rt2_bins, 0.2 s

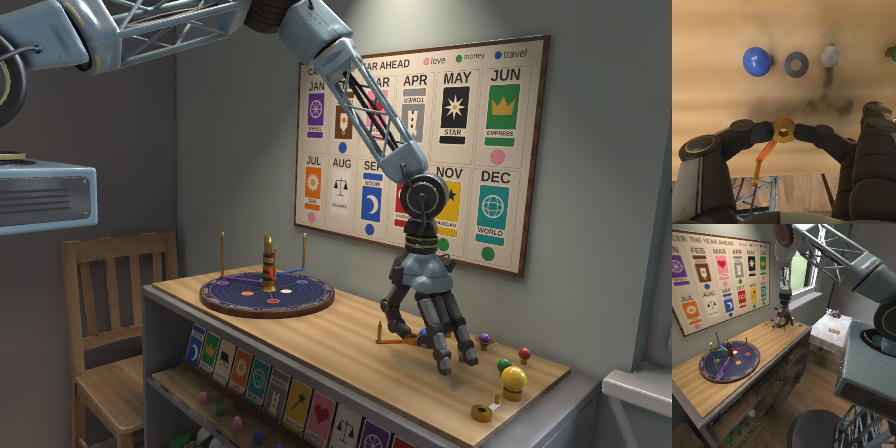R 635 -384 934, 0 0 -100, -26 -97 0, 22, tips 0 -24 157, 30 109 170, 0 21 159, -30 99 175. Camera -181 -782 1301, 80 58 -16, 59 -80 5

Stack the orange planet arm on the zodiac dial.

0 132 146 134 128 128 133 242 128 128 128 128 128 128 128 128 128 128 128 128
